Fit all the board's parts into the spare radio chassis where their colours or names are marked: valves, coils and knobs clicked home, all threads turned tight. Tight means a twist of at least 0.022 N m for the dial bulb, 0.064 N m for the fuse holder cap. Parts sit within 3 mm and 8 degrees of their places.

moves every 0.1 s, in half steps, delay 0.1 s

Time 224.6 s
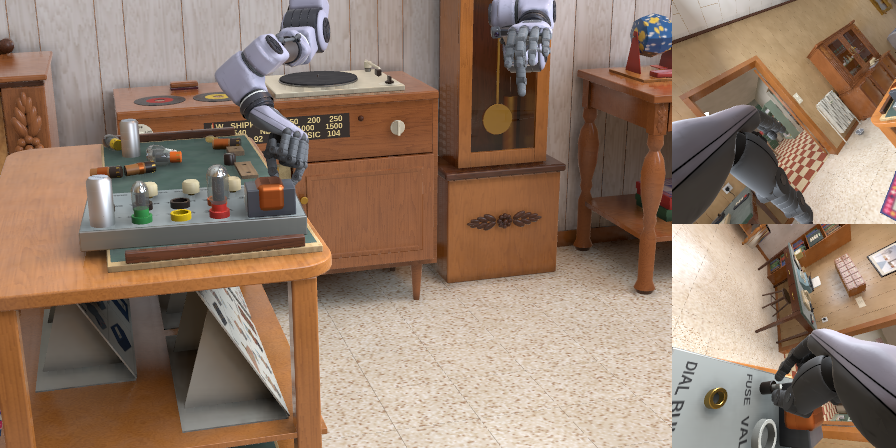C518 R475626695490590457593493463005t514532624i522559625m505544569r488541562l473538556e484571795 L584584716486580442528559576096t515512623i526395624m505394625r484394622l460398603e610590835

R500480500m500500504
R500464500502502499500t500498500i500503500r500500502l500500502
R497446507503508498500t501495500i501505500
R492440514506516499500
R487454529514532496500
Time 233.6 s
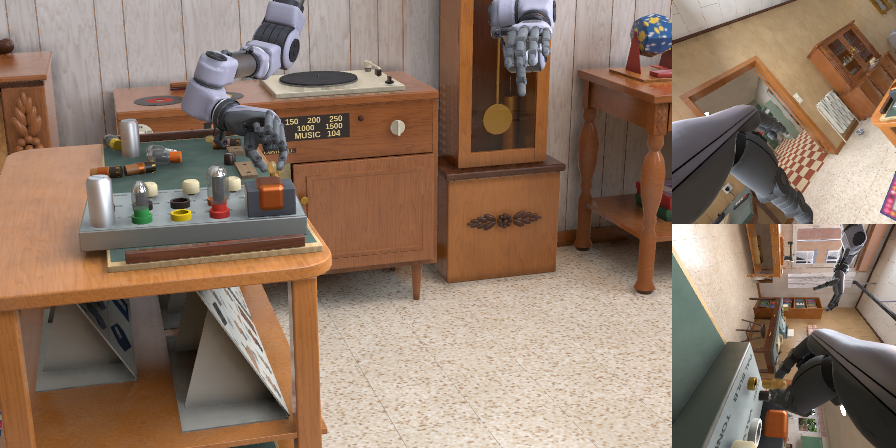C518 R468623713519557420597478507004t516533624i522560626m505545566r488542558l473539553e466582820 L584584716486580442528559576096t515512623i526395624m505394625r484394622l460398603e610590835

R499510498
hold
R500500500
hold
hold
R500508500
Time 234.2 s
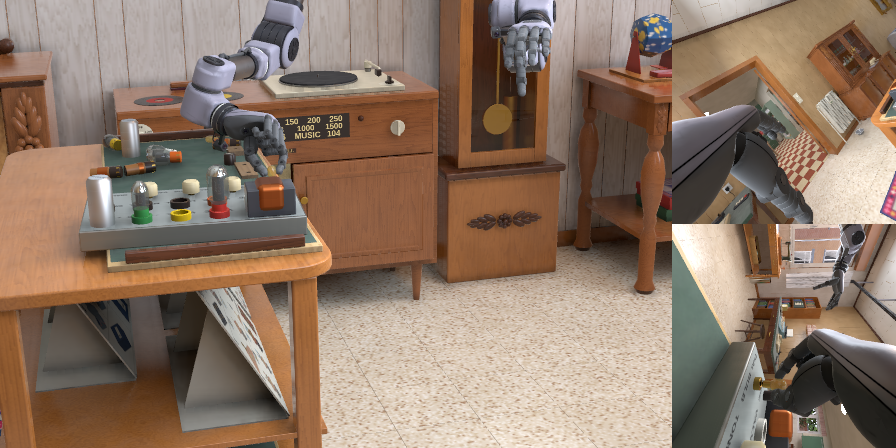C518 R468624713520557420597476507004t516533624i522560626m505544567r488541559l473539554e466581818 L584584716486580442528559576096t515512623i526395624m505394625r484394622l460398603e610590835

R500514500
R503510501
R500504500
Rt501506498i499493498
Rt501507498i499492498m500501499l500500499
R501502502500502500500t501509498i499490497m500501498r500501498
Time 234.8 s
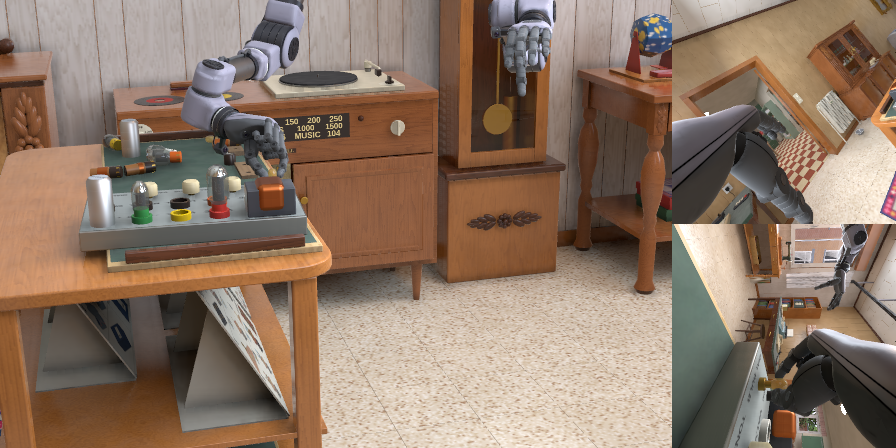C518 R468626713520557420597476507004t515534624i522560626m505544567r488541559l473539554e466581818 L584584716486580442528559576096t515512623i526395624m505394625r484394622l460398603e610590835

R501504502500512500500t502509497i499489496m500500497l500501498
R503504501501524502500t502511497i499488496m500500497r500501498
R505504501501538502500l500501498
R508504502500552500500t503510497m500501499r500501499
R510504501500560500500
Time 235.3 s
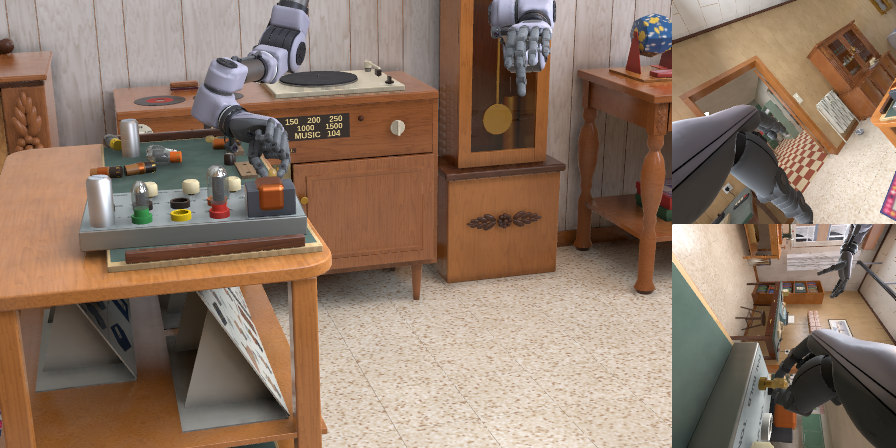C518 R468626713506557418597477490003t515535624i522560626m505544563r488542557l472540552e471585825 L584584716486580442528559576096t515512623i526395624m505394625r484394622l460398603e610590835

R510504501500560500500
R507502500498548501500
R504502500498534501500
R503502501500518500500
hold
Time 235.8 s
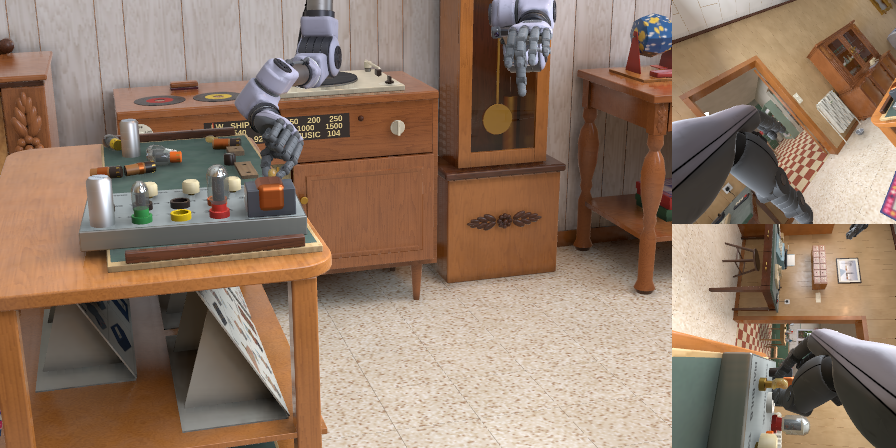C518 R468626713470557424583476449003t515534624i522560626m505545563r488543556l472540551e492591835 L584584716486580442528559576096t515512623i526395624m505394625r484394622l460398603e610590835

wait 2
Rt502508498i499491497
R500500500t501503499i500497499
Rt500499500i500501500
hold
Rt500499500i500501500
R500498500t500499500
R500482500t500497500i500503500
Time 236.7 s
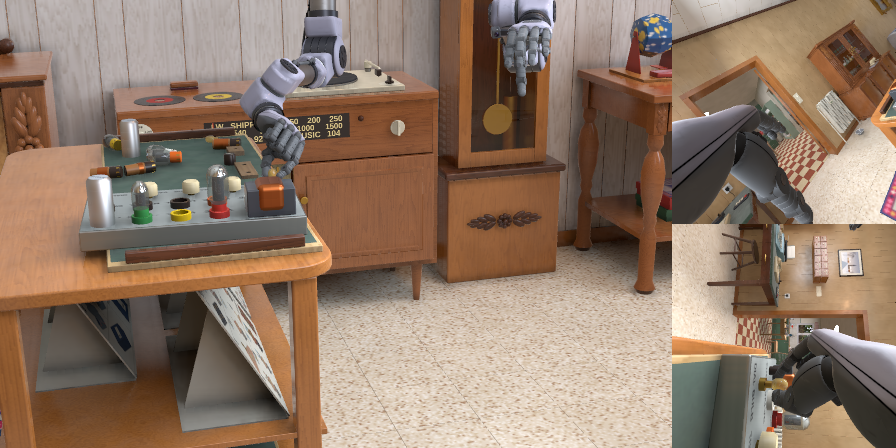C518 R468626713468557425581476447006t514533624i522562626m505545563r488543556l472540551e493591835 L584584716486580442528559576096t515512623i526395624m505394625r484394622l460398603e610590835

R500466500501500502500t500499500i500501500m500500501
R499458498506492506500t500496500i500504500m500499502r500499501l500499501
R499458498514484512500m500499505r500499505l500499504
R498460497523474523500t500496500m500498507r500497507l501497505
R501464497529464532500t501498500m500499507r500498507l501498506
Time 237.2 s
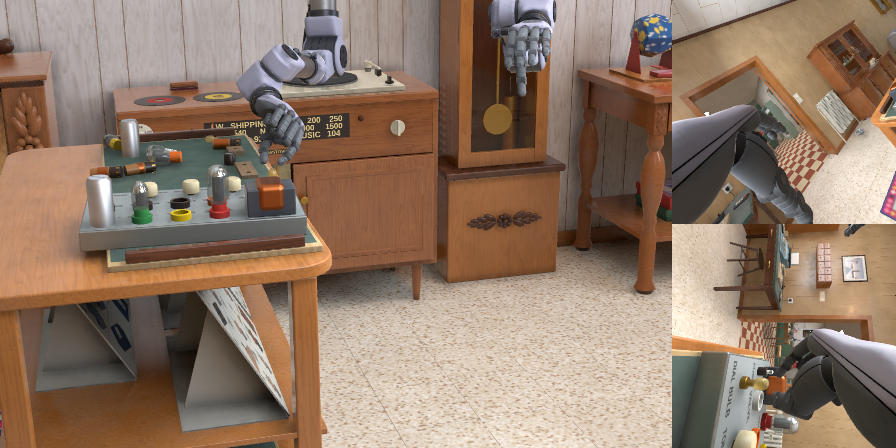C518 R468618713469560426585483451011t514529624i522566626m505544565r488542557l472539552e493591833 L584584716486580442528559576096t515512623i526395624m505394625r484394622l460398603e610590835

R501470497526460538500m500500506r500499505l500499505
R501472497523456542500r500500503
R501478497522454540500
R499484498525452537500m500500501l500500501
R499492498528448534500
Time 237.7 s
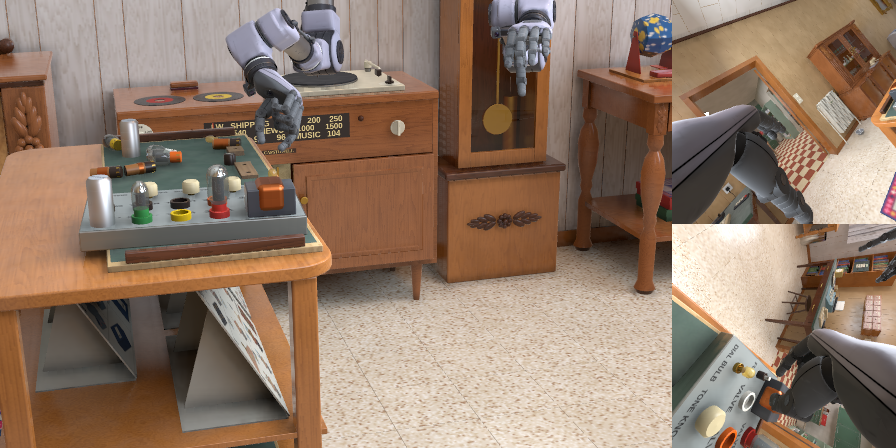C518 R469611713473566430596519481013t515527624i522566626m505544573r489540565l473538559e491586818 L584584716486580442528559576096t515512623i526395624m505394625r484394622l460398603e610590835

R500496496527448533500
R500502496528446530500
R500510496528446527500
R500516496529448524500
R500520496531446523500
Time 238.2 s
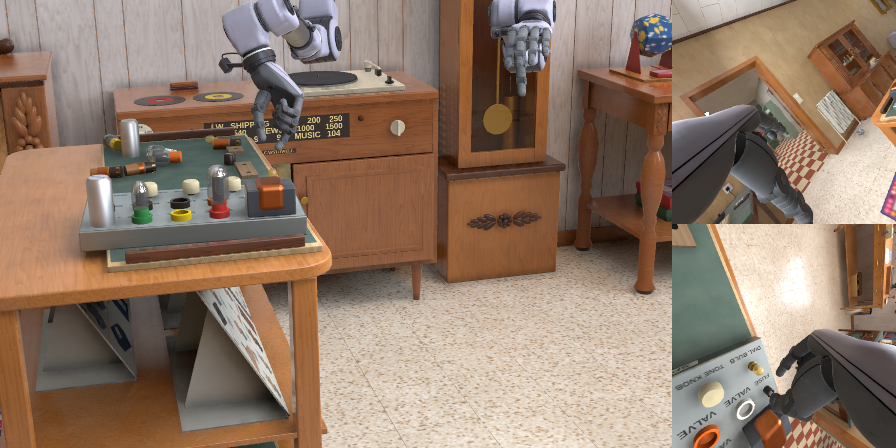C518 R469611713486577437579547539013t515527624i522566626m505543574r489540566l473538559e490576801 L584584716487580442528559575096t515512623i526395624m505394625r484394622l460398603e610590835

R501524495530448522500
R501526495529452520500
R501522497525462518500
R502514499517474513500
R502508499509488506500
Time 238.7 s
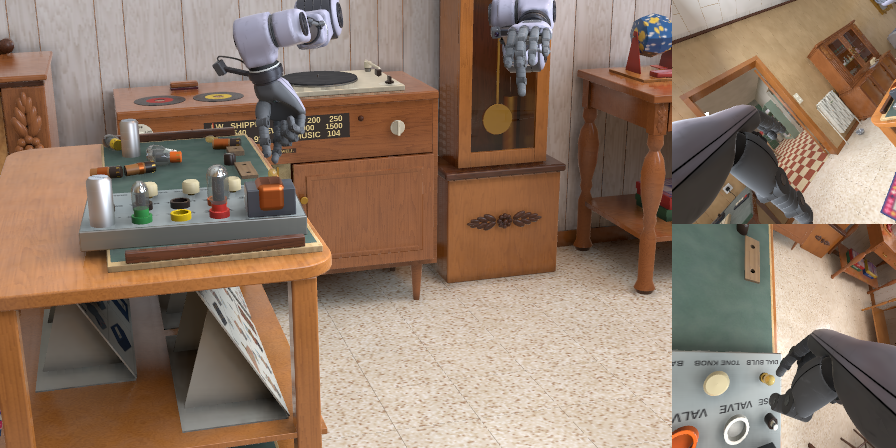C518 R469617712495588454545543578013t515527624i522566626m505543574r489540566l473538559e491562786 L584584716487580442528559575096t515512623i526395624m505394625r484394622l460398603e610590835

hold
hold
hold
R500510500
R500522500
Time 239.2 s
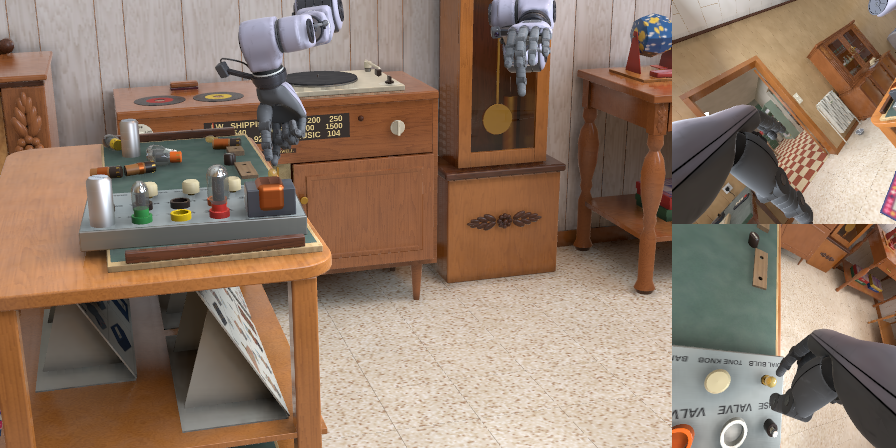C518 R469619712495591458537541584013t515527624i522566626m505543574r489540566l473538559e492559784 L584584716486580442528559576096t515512623i526395624m505394625r484394622l460398603e610590835

R500526500498500501500
R500526500i500496499
R501522502t500504500i500493499
R500516500
R500510500i500500501
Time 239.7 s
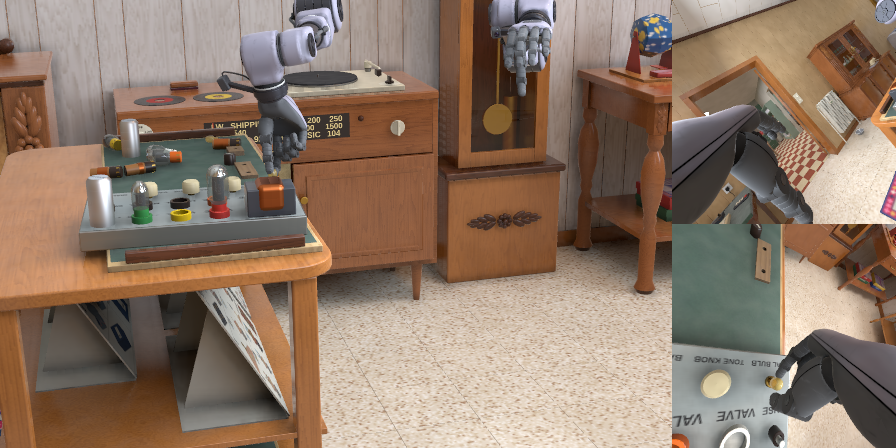C518 R469625712494591458537541583009t515529624i522562625m505543574r489540566l473538559e491560784 L584584716486580442528559576096t515512623i526395624m505394625r484394622l460398603e610590835

Rt500503500i500502500
Rt500499500i500499499
R499500498500504500500t500503500i499493498m500500499l500500499
R502500499500520500500t500507498i499488497m500500497r500500497l500500497
R502500496500544500500t501508498
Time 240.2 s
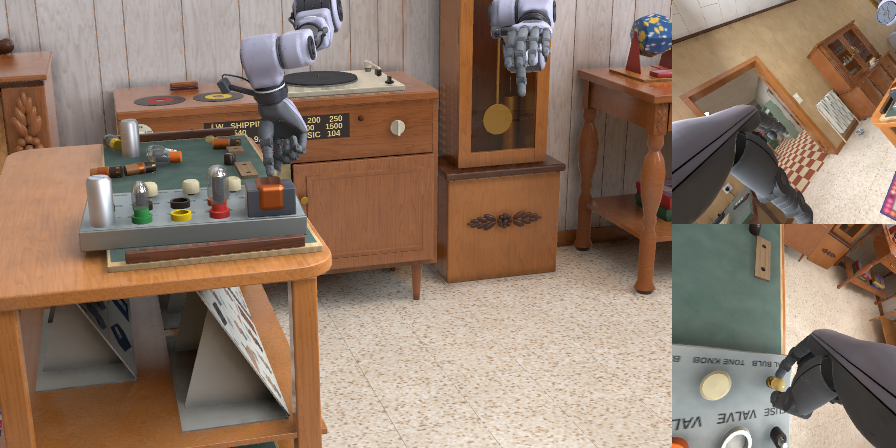C518 R469626712493591458539541582007t515531624i522562625m505544574r489540566l473538559e491559784 L584584716486580442528559576096t515512623i526395624m505394625r484394622l460398603e610590835

R503500493500574500500t501508498m500500497r500500497
R503500493500598500500t501509498i499490497m500500497r500500497l500500498
R502500492500608500500t502509497i499488496m500500497l500500498
R501500490497612499500t502510497m500500497r500500497l500500498
R499500491497610499500m500500497r500501497l500500498
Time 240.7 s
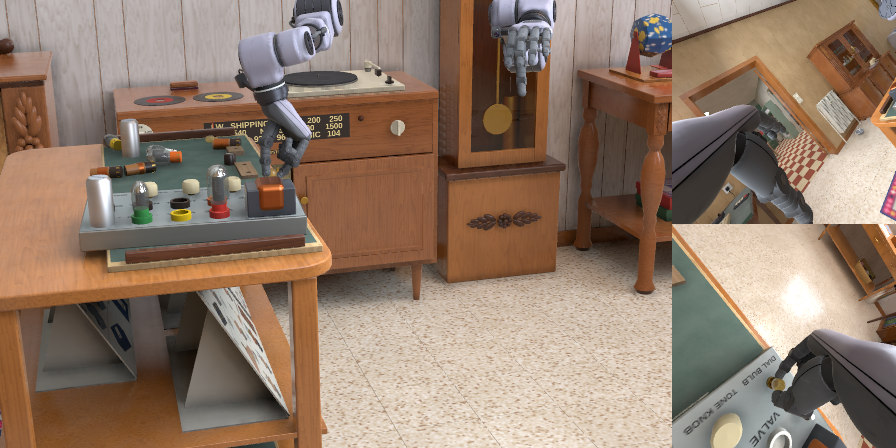C518 R469626712465591477587541528005t514532624i522561626m505544569r489540561l473538555e491562786 L584584716486580442528559576096t515512623i526395624m505394625r484394622l460398603e610590835

R497500490498610501500m500500497l500501498
R495500491500610500500i499488496m500500497r500501497l500501498
R493500493500612500500
R491500494498612501500m500501498r500501498l500501498
R491500496498612501500
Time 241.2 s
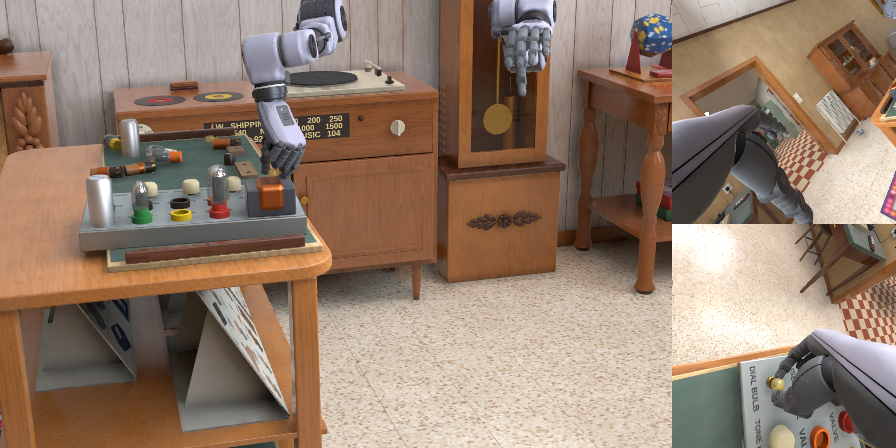C518 R468626711462591519568541439005t515532624i522561626m505544564r488542557l473539552e493565789 L584584716487580442528559576096t515512623i526395624m505394625r484394622l460398603e610590835

R490500499498612501500
R491500501500610500500
R490500503500610500500
R490500503501612502500
R491500505501610502500
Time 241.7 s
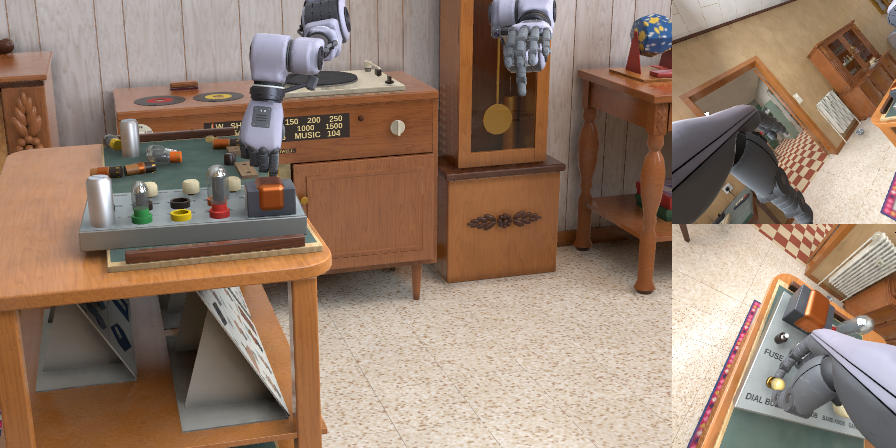C518 R467626711498591542481540411006t515532624i522561626m505545563r488542556l472539551e495566790 L584584716486580442528559576096t515512623i526395624m505394625r484394622l460398603e610590835

R493500507501612502500
R495500508500612500500
R496500509500612500500
R499500510502610499500
R501500509502610499500
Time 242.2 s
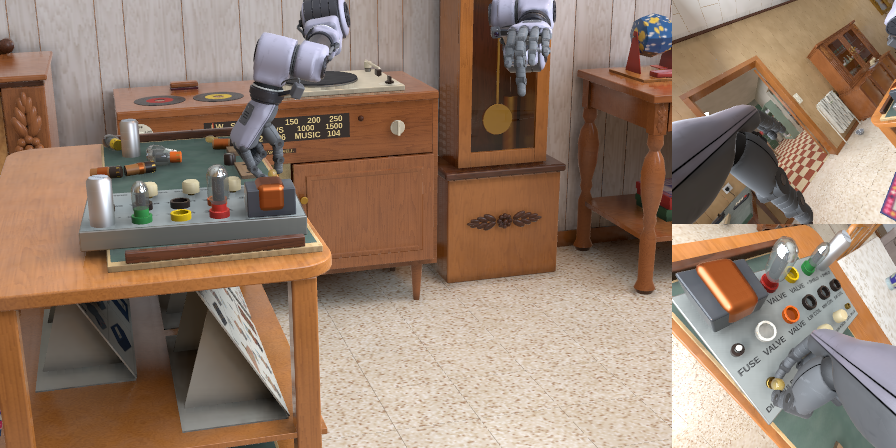C518 R467626712535591523413540472006t515532624i522561626m505545563r488542556l472539551e495563787 L584584716486580442528559576096t515512623i526395624m505394625r484394622l460398603e610590835

R502500508500612500500
R505500509500612500500
R507500507502612499500
R508500505502610499500
R509500504500610500500
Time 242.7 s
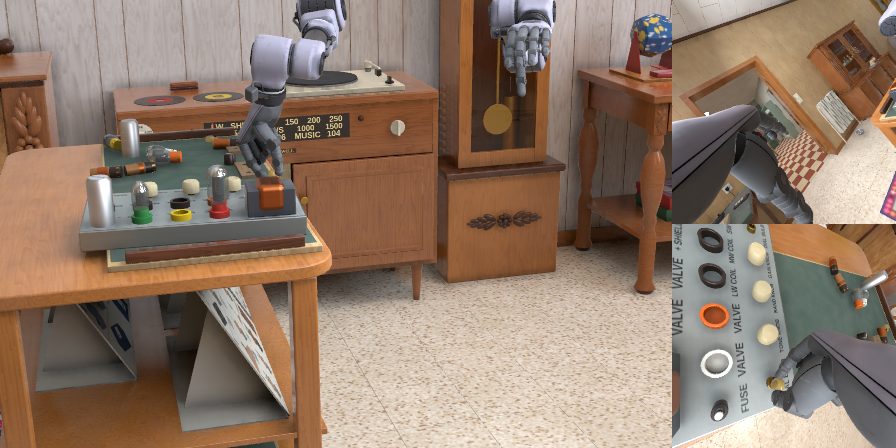C518 R468626713537591481433541562006t515532624i522561626m505545563r488542556l472539551e493559784 L584584716486580442528559576096t515512623i526395624m505394625r484394622l460398603e610590835

R508500502499608498500
R507500500499588498500
R504498500500560500500
R503500498502530499500
Rt502507498i499489496m500500499r500501500l500501500
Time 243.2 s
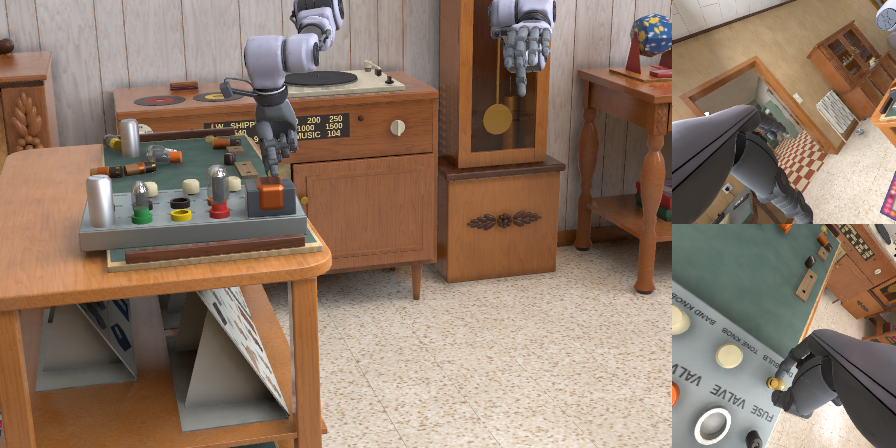C518 R469626713512591460496541591006t515532624i522561626m505545563r488542556l472539551e492558783 L584584716486580442528559576096t515512623i526395624m505394625r484394622l460398603e610590835

R500498500499500498500t502504499i499492497
Rt502505499i499491497m500500501r500500501
Rt502507499i499490497m500500501
Rt501504499i499494498l500500501
R501500497m500500502r500499501l500499502
Rt501502499i500497499m500500501l500500501
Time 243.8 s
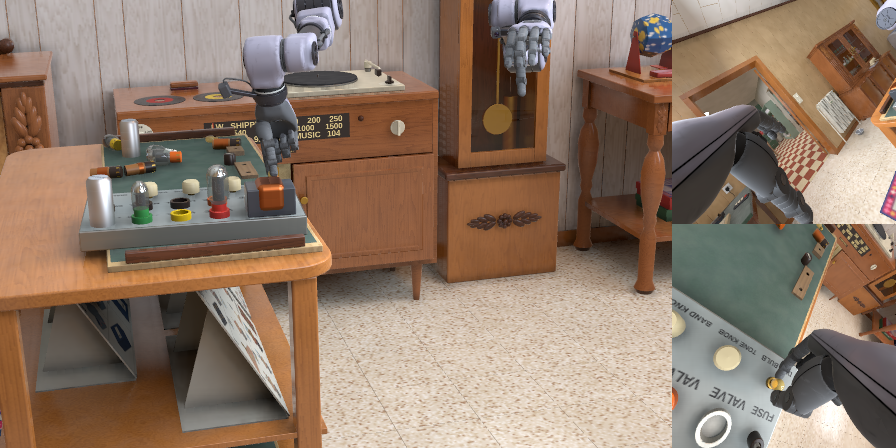C518 R469626713513591460498541591007t515531624i522561626m505545564r488543557l472540551e491558783 L584584716486580442528559576096t515512623i526395624m505394625r484394622l460398603e610590835

R499498498t500501500i500499500m500500499r500500499l500500499
Rt500499500i500500499m500500499r500501499
Ri500500499
Rt500498500
Rt500498500i500501500
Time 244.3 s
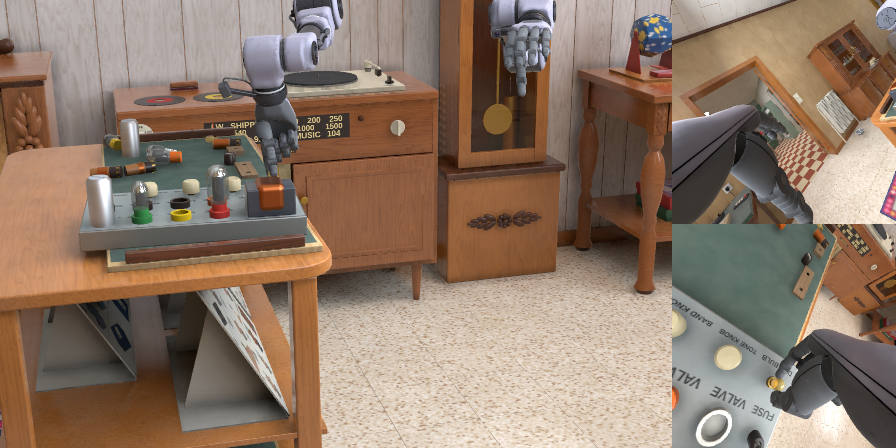C518 R469626713513591460498541591008t515530624i522563626m505545564r488543556l472540551e491558783 L584584716486580442528559576096t515512623i526395624m505394625r484394622l460398603e610590835

Rt500497500i500503500
hold
Rr500500501
Rm500499505r500498505l500499504
Rm500500506r500497506l501498505
Rm500500506r500498507l501498506
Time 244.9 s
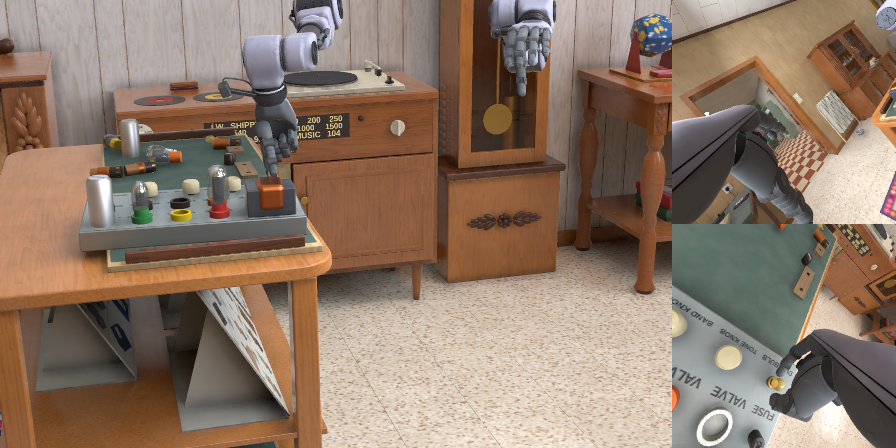C518 R469626713513591460498541591013t515527624i522566625m505545564r488543557l472540551e491558783 L584584716486580442528559576096t515512623i526395624m505394625r484394622l460398603e610590835

R500500500500490500500m500500506r500499505l500499504
R498500501500470500500l500500503
R497500499500444500500r500500502l500500502
R495500499500416500500
R493498497500400500500m500500501
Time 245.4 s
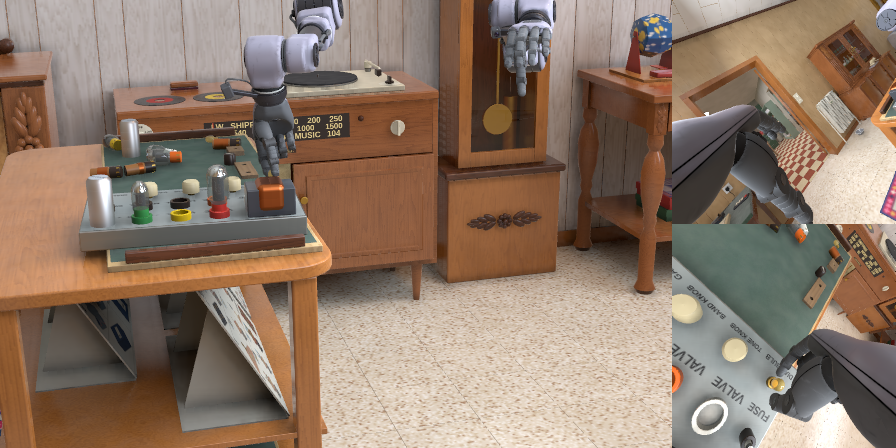C518 R469626713522591464477541588013t515527624i522566625m505544573r489540565l473538559e492558783 L584584716486580442528559576096t515512623i526395624m505394625r484394622l460398603e610590835

R495500496498398501500
R496500493498396501500
R496500493501394502500
R498500492501394502500
R500500493500394500500
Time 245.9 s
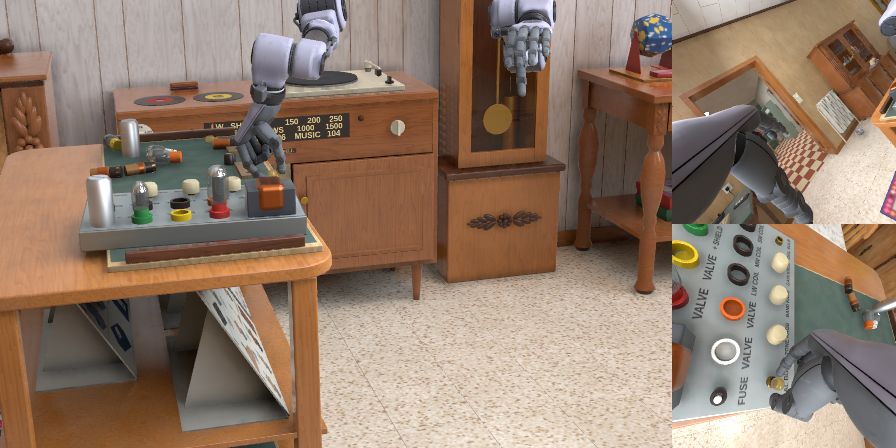C518 R468626713542591498414541531013t515527624i522566625m505544574r489540566l473538559e494560784 L584584716486580442528559576096t515512623i526395624m505394625r484394622l460398603e610590835

R500500493500396500500
R500500493498396501500
R503502493498394501500
R504502495500394500500
R504500495500394500500
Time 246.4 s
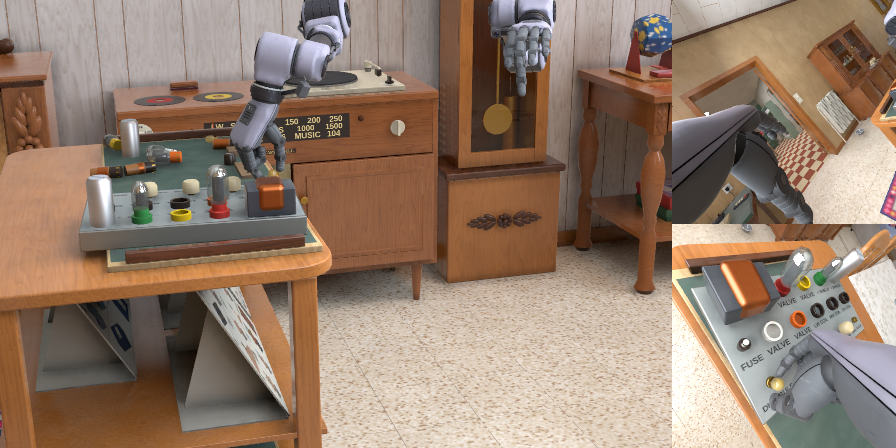C518 R467626712525591534427540445013t515527624i522566625m505544574r489540566l473538559e495564788 L584584716486580442528559576096t515512623i526395624m505394625r484394622l460398603e610590835

R504498495500394500500
R508500498500394500500
R507502500500396500500
R507500500500396500500
R505500501502394499500
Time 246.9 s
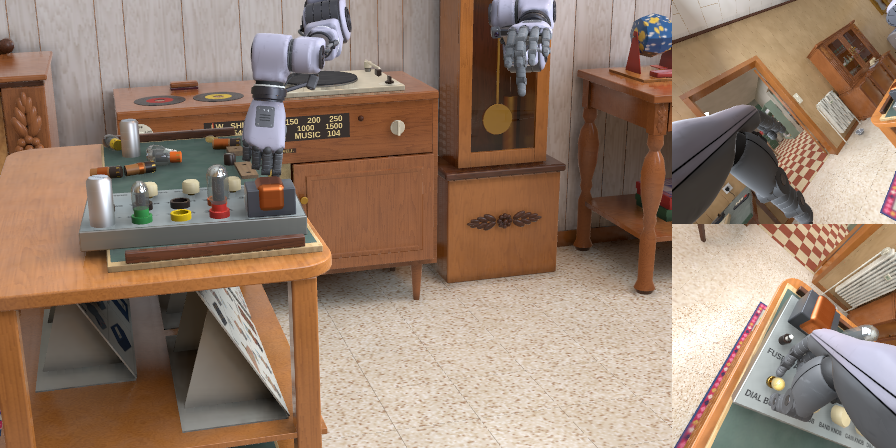C518 R468626711484591539507541409013t515527624i522566625m505544574r489540566l473538559e495567790 L584584716486580442528559576096t515512623i526395624m505394625r484394622l460398603e610590835

R507498503502394499500
R506500506500394500500
R506500506500392500500
R504500507502394499500
R500500504502408499500t500503500i500498500
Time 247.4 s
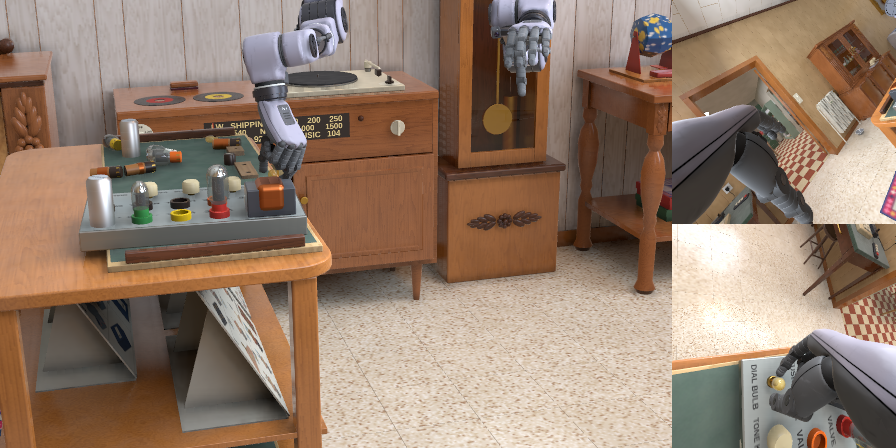C518 R468626711458590508581541458013t515527624i522566625m505544574r489540566l473538559e493566789 L584584716486580442528559576096t515512623i526395624m505394625r484394622l460398603e610590835

R500500504500432500500t500504500i500497500
R499500503500458500500i500497500
R501500502502482499500t500504500i500496500
Ri500496500
Rt500503500i500501500
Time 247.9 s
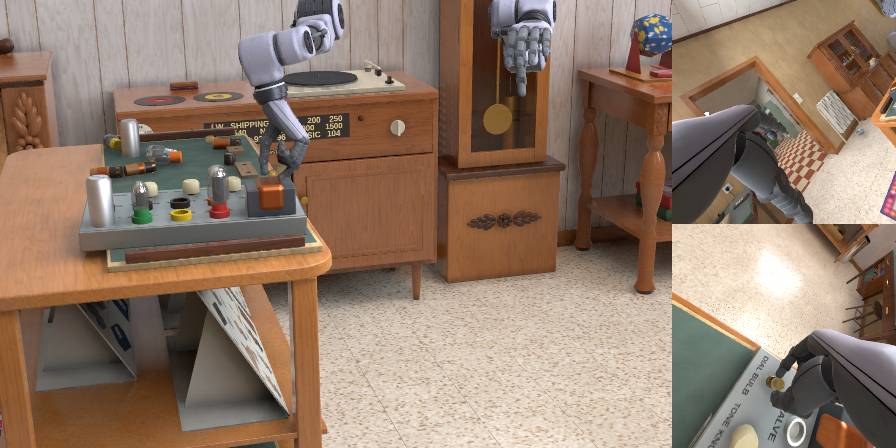C518 R469626711460591485591541506008t515531624i522564625m505544574r489540566l473538559e492564787 L584584716486580442528559576096t515512623i526395624m505394625r484394622l460398603e610590835

R498500501500512500500t500499500i500499500
R499500498500530500500t500504499i499495498m500500499r500500499
R500502496500556500500t500508498i499490497m500500497r500500497l500500498
R497502495500584500500i499489497
R496500493500600500500t501507498i499492498m500500497r500500497l500500497
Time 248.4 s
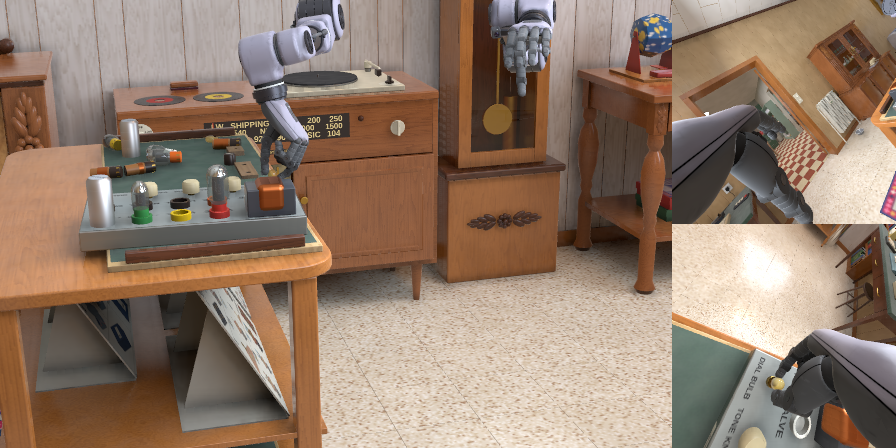C518 R469626711458591495590541485005t515533624i522562625m505544573r489540565l473538559e492564788 L584584716486580442528559576096t515512623i526395624m505394625r484394622l460398603e610590835

R493500493498606501500t502508498i499491498m500500497r500500497
R492500495499606503500t502509497i499490497m500500497l500500498
R492500498500606500500m500500497r500500497l500500498
R492502498500604500500i499489496m500500497r500501497l500500498
R490502499498606501500m500500497l500501498
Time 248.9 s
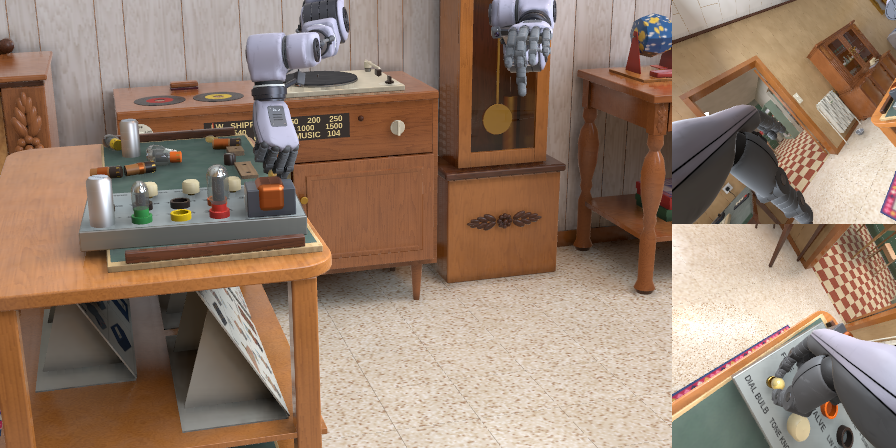C518 R468626711472591532539541417004t515534624i522562626m505544568r489540560l473538555e494566790 L584584716487580442528559576096t515512623i526395624m505394625r484394622l460398603e610590835

R491500501498606501500m500500497r500501497l500501498
R491500505500604500500
R491500505501604502500t502510497m500501497r500501498l500501498
R494500506501606502500
R495500508500608500500
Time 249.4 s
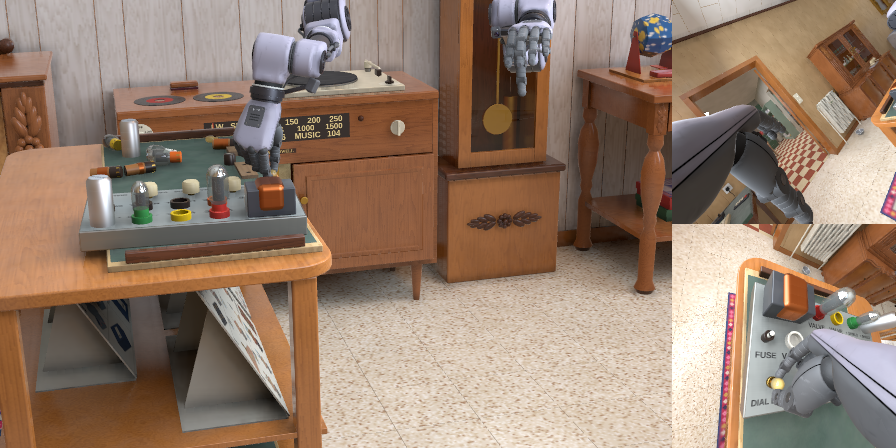C518 R467626712511591540452541422005t515533624i522561625m505544564r488542556l473539552e495565789 L584584716486580442528559576096t515512623i526395624m505394625r484394622l460398603e610590835

R496500509500606500500
R498500508500604500500
R501500509500606500500
R501500509502606499500
R502500508502604499500
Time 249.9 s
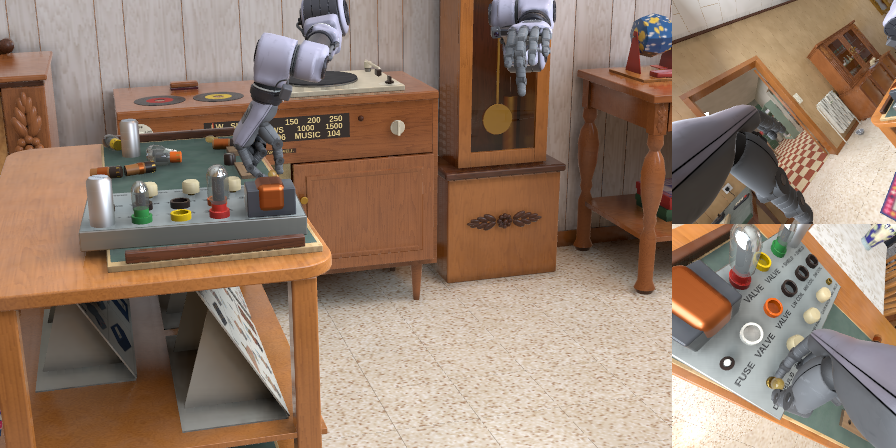C518 R468626713539591515409540490005t515533624i522561625m505545563r488542556l472539551e495562786 L584584716486580442528559575096t515512623i526395624m505394625r484394622l460398603e610590835

R504500507500604500500
R506500506500604500500
R508500505500604500500
R508500502499606498500
R508500502499592498500
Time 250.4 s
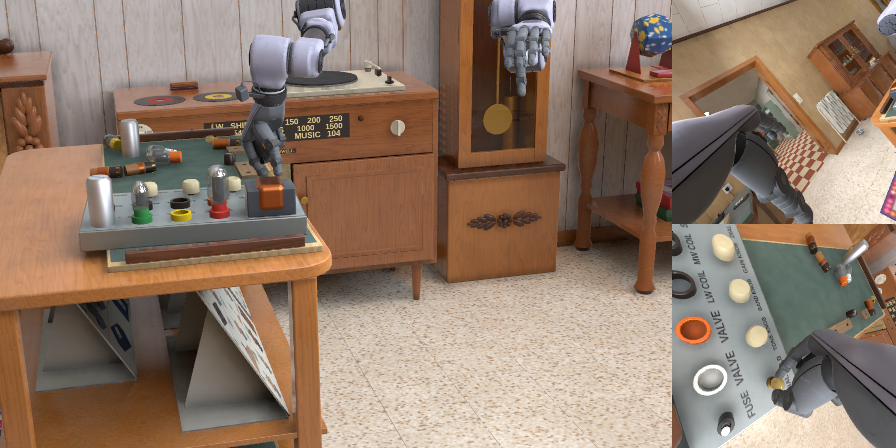C518 R468626713531591472450541576005t515533624i522561625m505545563r488542556l472539551e493558783 L584584716486580442528559576096t515512623i526395624m505394625r484394622l460398603e610590835

R505500501502570499500
R503500501502542499500
R502500499499518498500
hold
R500500500500500500500
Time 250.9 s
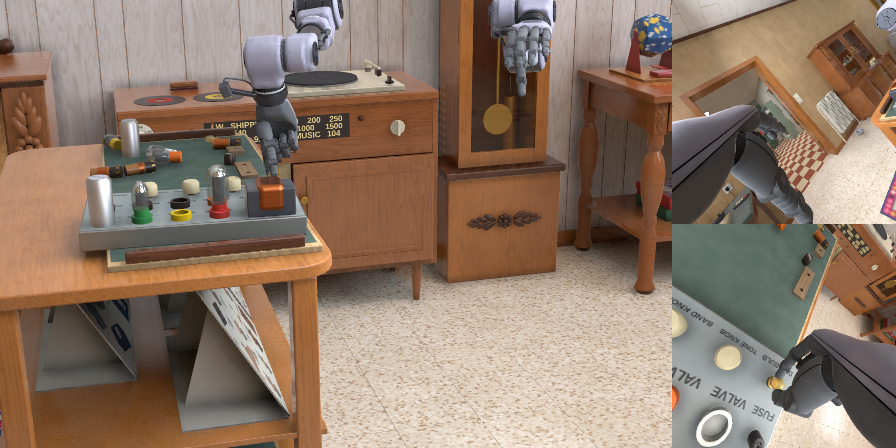C518 R469626713512591459498541591005t515533624i522561625m505545563r488542556l472539551e491558783 L584584716486580442528559576096t515512623i526395624m505394625r484394622l460398603e610590835

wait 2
Rt501505499i500495499
R500502500t499500500i500499500
Rt500499500i500501500
hold
Rt501499500i500501500
Ri500501500
Rt500497500i500503500
Ri500504500
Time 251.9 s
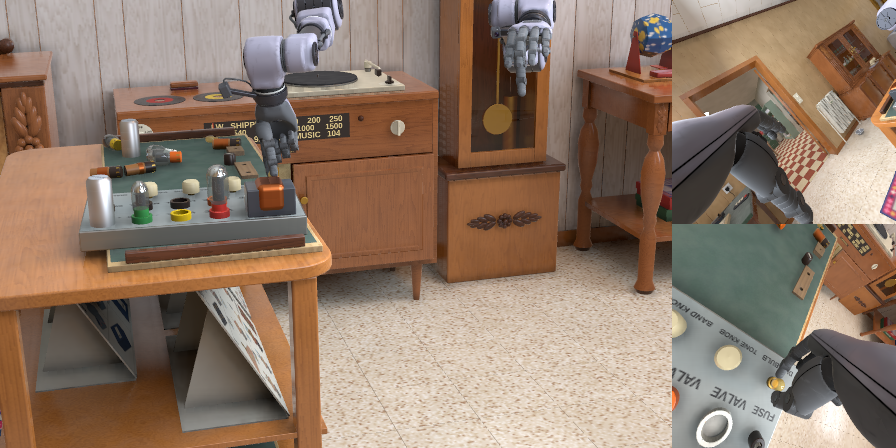C518 R469626713512591459498541591009t515531624i522563625m505545563r488542556l472539551e491558783 L584584716486580442528559576096t515512623i526395624m505394625r484394622l460398603e610590835

Ri500502500
Rt500498500m500499505r500499504l500499504
Rm500499506r500498506l500498505
Rm500500507r500497507l501498505
R499500498500488500500i500501500m500500506r500499506l500499504
